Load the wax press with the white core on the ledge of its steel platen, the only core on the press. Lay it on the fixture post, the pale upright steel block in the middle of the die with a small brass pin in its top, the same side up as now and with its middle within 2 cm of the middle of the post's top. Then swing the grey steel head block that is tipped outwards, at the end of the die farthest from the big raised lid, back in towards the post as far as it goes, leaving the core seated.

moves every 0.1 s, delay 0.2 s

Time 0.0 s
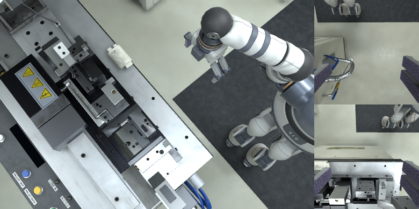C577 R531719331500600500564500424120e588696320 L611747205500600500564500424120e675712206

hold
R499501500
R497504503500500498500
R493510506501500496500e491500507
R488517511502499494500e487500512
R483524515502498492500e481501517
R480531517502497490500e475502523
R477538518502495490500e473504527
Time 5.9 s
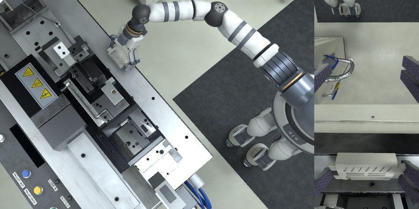C577 R458797365456582463565500424115e550760392 L611747205500600500564500424120e675712206

hold
R501493499
R503483498
R506469494
R510458490
R512452485500500501500e500491498
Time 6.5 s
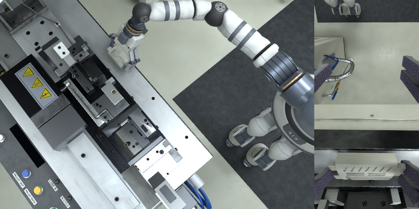C577 R459792365456582463565500424114e550759392 L611747205500600500564500424120e675712206

R513451482e498489497
R514452480e495488493 Le500502498
R514451478499500500500e494486490 Le500501498
R512454474e493481487 Le501497502
R508458468
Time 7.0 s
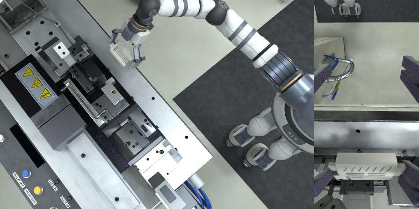C577 R466768357455581463565501424114e549755391 L611747205500600500564500424120e675712206

R500469460
R491480454
R484490451499500501500
R481496452
R482501457
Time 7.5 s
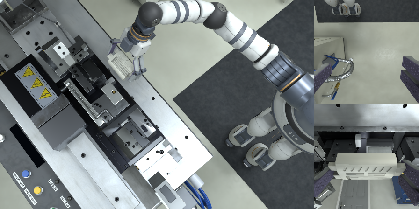C577 R465751334456581462565500424114e544740378 L611747205500600500564500424120e675712206

R485503464
R489507475
R493511486
R497510494
hold
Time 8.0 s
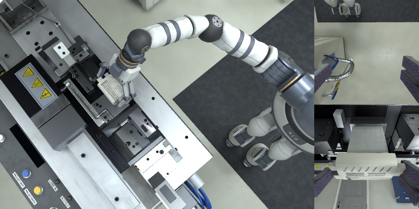C577 R459753318455581462565500424114e540736366 L611747205500600500564500424120e675711206

hold
hold
R500500500
R499501500
R499503500
R500504500
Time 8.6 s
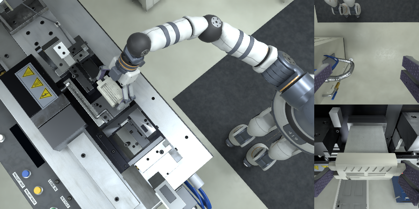C577 R458755317455581462565500424114e539737366 L611747205500600500564500424120e675712206

R500505500
R500504500
R500505500
R500505500
R500505500
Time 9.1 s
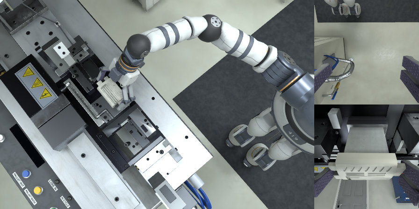C577 R458757317455581462565500424114e539738367 L611747205500600500564500424120e675712206

hold
hold
R500500500500500500510
hold
hold
hold
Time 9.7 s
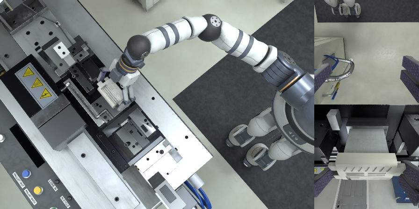C577 R458759317455580462565500424115e539739368 L611747205500600500564500424120e675712206

hold
R500500500
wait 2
R504489503
R510479504500500501500
R520479491501500503500
R528489475502499504500
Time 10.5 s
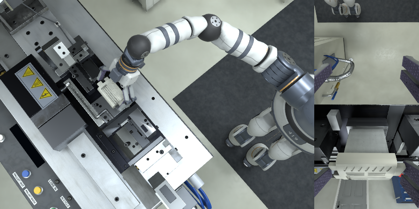C577 R458757318455580462565500424120e540738368 L611747205500600500564500424120e675712206

R532498462502499505500e503501507
R532503456501499506500e501503504
R533505453501499506500
R534507453501498506500
R534506453501498506500
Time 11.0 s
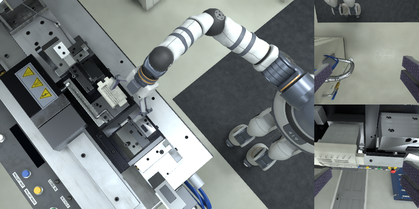C577 R472752305448577463564508424120e542737372 L611746205500600500564500424120e675711207

R534508454502498506500
R534509453502498506500e496488475
R533510453501499506500
R532511454501499506500
R533512454501498506500
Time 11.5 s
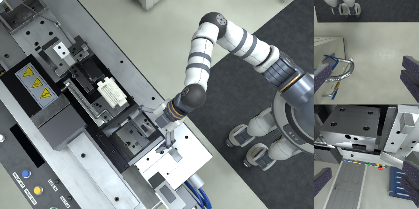C577 R492756278438571465564519425120e541730361 L611747205500600500564500424120e675712206

R533513455502498506500e500488460
R532513455502498506500
R525512455501499506500
R516511457501499505500
R501509462
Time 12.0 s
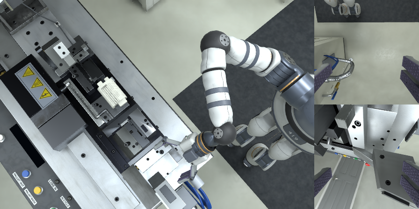C577 R508762257431564466562528427120e542724344 L611746205500600500564500424120e675711207

R488507468500499502500e500508470
R483504477
R485503485
R491499493
R496499498
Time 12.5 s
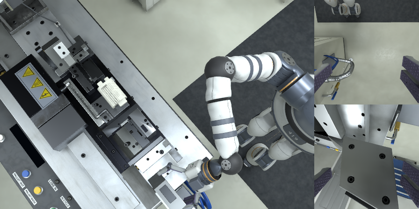C577 R507767237428561467561532427120e544725323 L611747205500600500564500424120e675712206

hold
hold
hold
R500500501500500500460
R500500500500500500460
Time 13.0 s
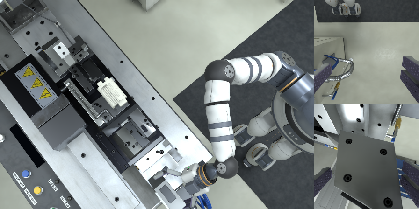C577 R506767236428561466561532428120e544725323 L611747205500600500564500424120e675712206

R499500500500500500460
hold
hold
R500500500500500500465
hold
hold
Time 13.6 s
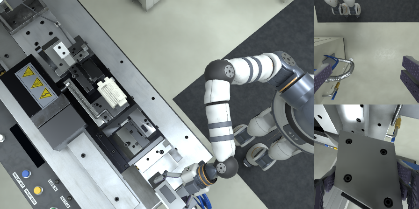C577 R506767236428561466561532428094e544725323 L611747205500600500564500424120e675712206

R498497503498500498500
R495491507493500494500
R490484512488500490500
R486478517484500487500
R484478520482500486500
R483480521483500487500e490512536
R482483522484500487500e491515535
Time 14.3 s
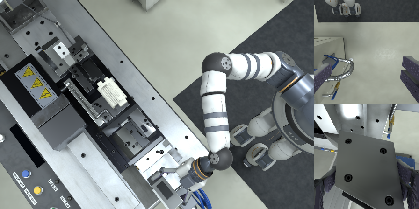C577 R503762239435564458564515425094e541726331 L611746205500600500564500424120e675712206

R481485523484501487500e493515533
R480487524484501487500e494516531
R480490524484501487500
R480492524484501487500
R479494525484501487500
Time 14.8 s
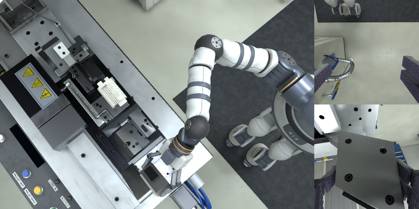C577 R496753248452563439564477426094e537733348 L611747205500600500564500424120e675712206

R480497525485501488500
R480499525485502488500
R481502523486502488500
R482504521488501489500
R485505518490502491500
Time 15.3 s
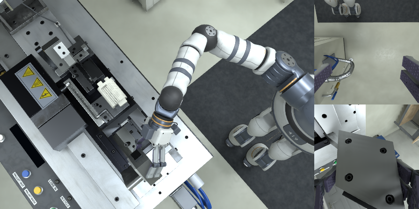C577 R486749259466552421554442439094e536742361 L611747205500600500564500424120e675712206

R487506515492502492500
R489506513494501494500
R492506510496501495500
R494506507498501497500
R496505505500501498500
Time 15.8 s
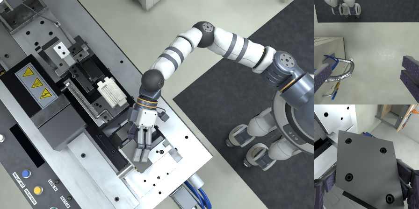C577 R478750269475537411540420456094e536751368 L611747205500600500564500424120e675712206

R497504504501501499500
R498504502
hold
hold
R498503502501501500522
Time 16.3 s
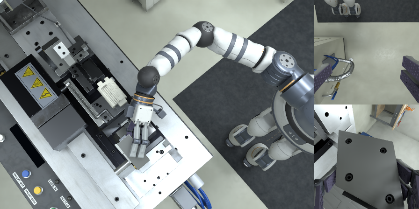C577 R477751270476535409537417458094e536751368 L611747205500600500564500424120e675712206

R499503501
R499502501501500500500
hold
R500501501500500500500
R502497501
R508495506
R515493513
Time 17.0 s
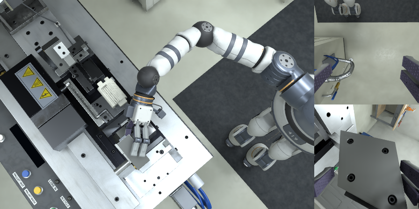C577 R477751271476535409537417458116e536751369 L611747205500600500564500424120e675712206

R524490522
R531488527
R532487528
R529488526
R523491520
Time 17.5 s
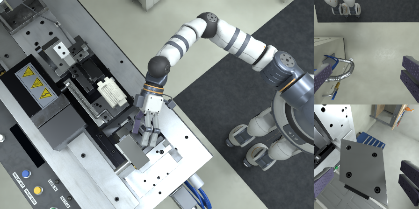C577 R486747279475535410538417458116e541752379 L611746205500600500564500424120e675712206

R517494514
R510497507
hold
R500500500
hold
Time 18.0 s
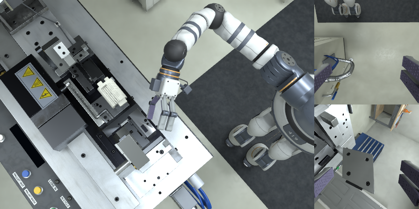C577 R497742289475535410538417458116e547755388 L611747205500600500564500424120e675712206

hold
hold
hold
hold
hold
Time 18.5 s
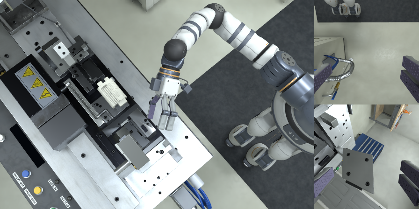C577 R497742289476535409538417458116e547755388 L611747205500600500564500424120e675712206

hold
hold
hold
hold
hold
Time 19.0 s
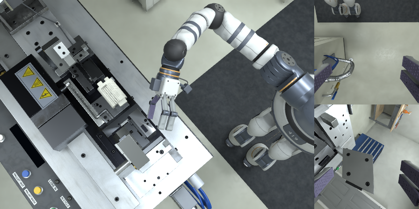C577 R497742289476535409537417458116e547755388 L611747205500600500564500424120e675712206

done
